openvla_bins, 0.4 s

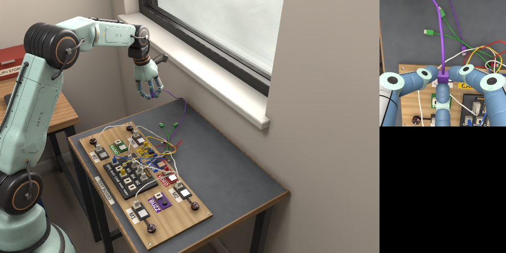R -143 -125 1357, 16 70 69, 11 68 -72, 14, tips 0 -14 147, 12 8 146, -14 8 147. Base. Camera 934, 0 -79 -61

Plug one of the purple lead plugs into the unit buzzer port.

130 113 115 132 132 123 0 128 128 128 128 128 128 128 128 128 128 128 128
